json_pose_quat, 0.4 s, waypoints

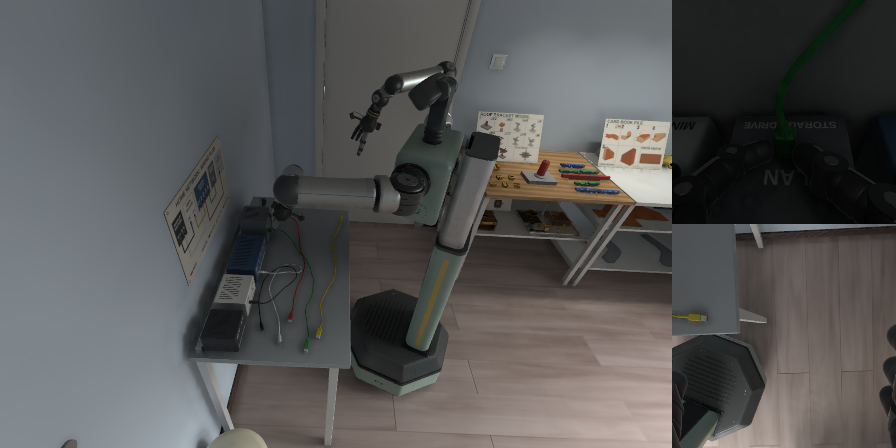R 412 -276 309, 30 13 -95, 42 -91 0, 126, tips 0 -75 145, 23 74 147, 0 74 147, -23 74 147. L 610 175 60, 43 9 -90, -25 97 -2, 11, tips 0 15 143, 23 -78 145, 0 -14 146, -23 -78 145. Base. Camera -70 1124 1016, 29 -72 -63, -91 -41 5
{"right": {"position": [0.412, -0.276, 0.309], "rotation": [0.034, -0.963, -0.215, -0.161], "gripper": 0.126, "thumb": [0.000, -0.075, 0.145], "index": [0.023, 0.074, 0.147], "middle": [0.000, 0.074, 0.147], "ring": [-0.023, 0.074, 0.147]}, "left": {"position": [0.610, 0.175, 0.060], "rotation": [0.223, -0.126, 0.966, 0.017], "gripper": 0.011, "thumb": [0.000, 0.015, 0.143], "index": [0.023, -0.078, 0.145], "middle": [0.000, -0.014, 0.146], "ring": [-0.023, -0.078, 0.145]}, "base": [0.000, 0.000, 0.000]}

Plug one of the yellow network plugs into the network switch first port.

{"right": {"position": [0.411, -0.276, 0.310], "rotation": [0.033, -0.962, -0.215, -0.162]}, "left": {"position": [0.571, 0.143, 0.091], "rotation": [0.226, -0.029, 0.974, -0.004], "gripper": 0.022, "thumb": [0.000, 0.021, 0.144], "index": [0.023, -0.095, 0.135], "middle": [0.000, -0.020, 0.146], "ring": [-0.023, -0.095, 0.135]}}
